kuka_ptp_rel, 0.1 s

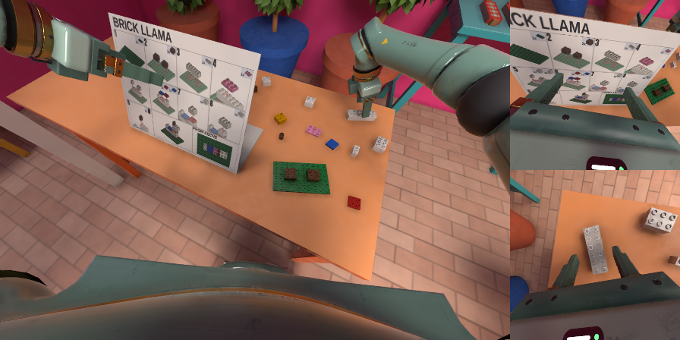R joints 103 19 -103 44 -139 106 81, 699 -313 49, 3 -42 -91, -100 -5 -1, 62. L joints 59 66 -15 131 -131 98 -10, 520 274 251, 61 -35 -71, -50 -86 0, 110. Torso joints 181. Base. Camera 205 7 453, 47 4 -88, 9 -100 0

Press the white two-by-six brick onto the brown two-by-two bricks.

R: PTP_REL {A1 -0.88, A2 0.12, A3 0.20, A4 -0.41, A5 0.02, A6 -1.22, A7 -0.01}
L: PTP_REL {A1 -0.12, A2 0.06, A3 0.12, A4 0.01, A5 0.08, A6 -0.07, A7 -0.01}
